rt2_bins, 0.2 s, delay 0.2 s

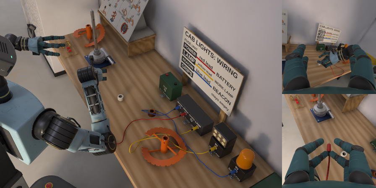R 521 -43 173, 66 30 -69, 51 -85 12, 24, tips 19 -20 131, 19 20 131, -19 8 128, -19 -9 128. L 436 90 361, 53 -84 -7, -79 -53 31, 112, tips 19 66 131, 19 -66 131, -19 -66 131, -19 66 131. Base. Camera -326 -784 1180, 60 35 -72, 51 -86 1

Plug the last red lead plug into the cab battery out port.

0 132 97 126 122 124 99 201 128 128 128 128 128 128 128 128 128 128 128 128 128 128 128 128 128 128 0 128 128 128 128 128 128 128 128 128 128 128 128 128 128 128
